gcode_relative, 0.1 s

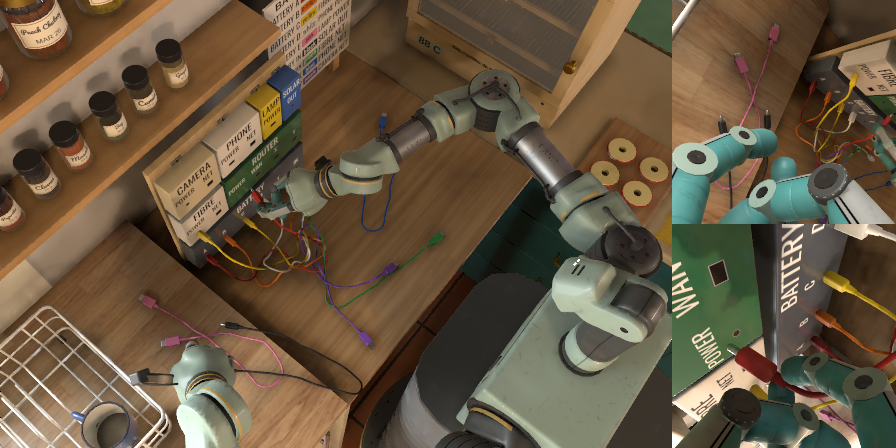R 638 26 164, 62 49 -61, -78 42 -47, 14, tips 0 29 102, 7 2 144, -8 3 145. L 485 339 298, 58 -27 -77, 70 -32 64, 20, tips 0 -27 100, 12 -7 146, -11 -7 146. Base. Camera 148 435 1333, 27 -36 -89, -77 -64 2

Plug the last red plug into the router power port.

T1 G91 G1 X0.9 Y0.2 Z-0.8 A0.0 B2.1 C1.5 S0.0
T2 G91 G1 X0.0 Y0.0 Z0.0 A0.0 B0.0 C0.0 S20.5
